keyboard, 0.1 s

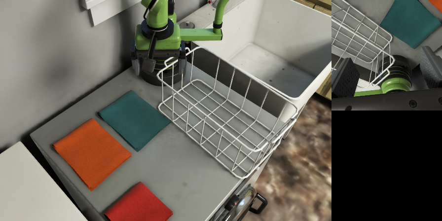R -19 478 511, 0 100 0, -100 0 -2, 94. Camera 752, 0 79 62, 100 0 0

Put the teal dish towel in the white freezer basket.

-
